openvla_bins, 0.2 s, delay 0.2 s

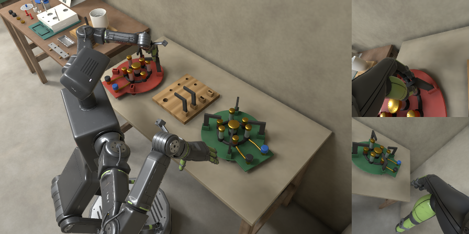R 72 158 1083, 6 64 76, 92 -34 21, 96, tips 15 -12 123, 21 106 124, 4 106 125, -13 107 122, -28 104 102. L -120 -334 1755, 7 65 76, -11 76 -64, 5, tips 15 -37 124, 24 -56 125, 6 -57 125, -10 -42 56, -22 -42 51. Base. Camera 2082, -6 -65 -76

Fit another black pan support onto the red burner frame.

128 128 128 128 128 128 255 128 128 128 128 128 128 128 128 128 128 128 128 128 128 128 128 130 131 128 128 128 0 128 128 128 128 128 128 128 128 128 128 128 128 128 128 128 128 128 128
